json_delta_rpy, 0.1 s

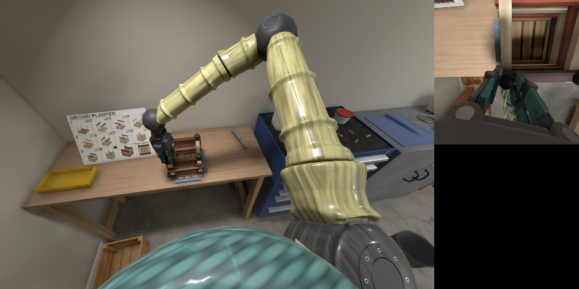R 666 -43 180, 0 0 -100, -59 -81 0, 26. Base. Head -27 46. Camera 121 -38 780, 62 -32 -72, -45 -89 0

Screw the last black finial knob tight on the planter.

{"arm": {"rotation": {"roll": 0.0, "pitch": 0.0, "yaw": -11.1}, "grip": 0.00}}
